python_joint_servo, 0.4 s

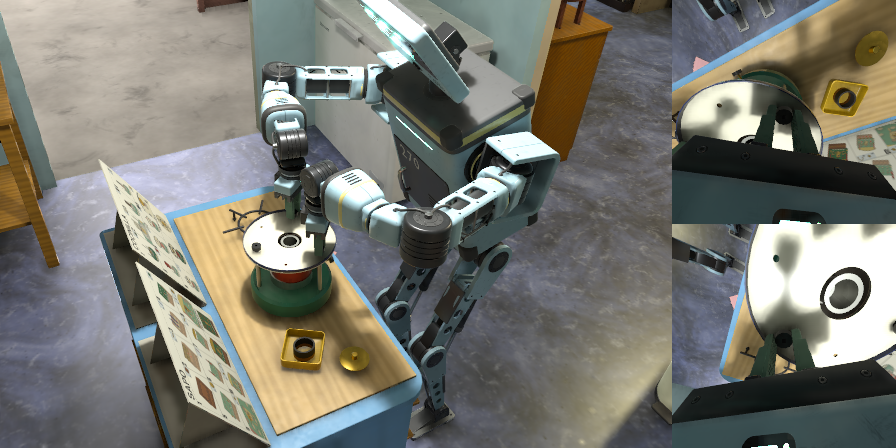R joints 111 27 -92 105 93 -89 -50, 437 -80 207, 0 0 -100, 78 62 0, 23. L joints 114 26 -96 106 -85 86 42, 435 79 207, 0 0 -100, 60 80 0, 22. Torso joints 474. Base. Camera 937 1118 1247, -36 -68 -64, -89 45 2
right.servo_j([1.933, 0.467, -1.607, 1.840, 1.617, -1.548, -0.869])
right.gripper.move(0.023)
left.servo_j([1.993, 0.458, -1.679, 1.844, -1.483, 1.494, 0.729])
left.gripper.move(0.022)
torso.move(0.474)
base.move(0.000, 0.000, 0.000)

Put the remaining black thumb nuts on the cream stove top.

right.servo_j([1.934, 0.470, -1.613, 1.841, 1.619, -1.539, 0.010])
right.gripper.move(0.000)
left.servo_j([1.968, 0.459, -1.654, 1.843, -1.501, 1.511, -0.148])
left.gripper.move(0.000)
